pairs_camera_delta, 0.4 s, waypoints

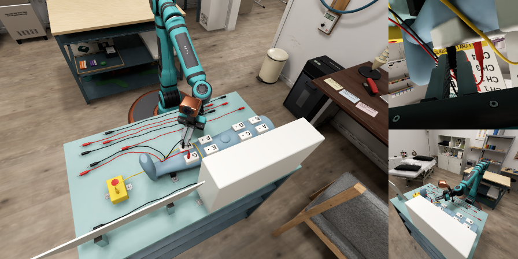R -40 52 818, -32 92 -21, 94 29 -15, 10. Base. Camera 1651, 7 -61 -79

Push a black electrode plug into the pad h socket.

position x=+1 y=+0 z=+2 rotation rx=+1.4 ry=+0.5 rz=-0.5 grip=+10 | base forward=+0 left=+0 turn_left=+0.0
